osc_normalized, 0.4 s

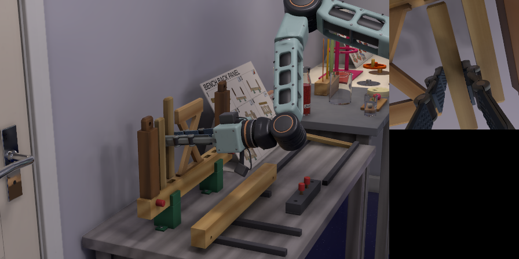R 583 240 975, 98 7 -17, -7 100 0, 27. Base. Camera -190 1494 1419, 48 -83 -28, -87 -50 -2

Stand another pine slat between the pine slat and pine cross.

[-0.011, -0.002, -0.059, 0.004, 0.014, 0.000, 1.00, 0.000, 0.000, 0.000]
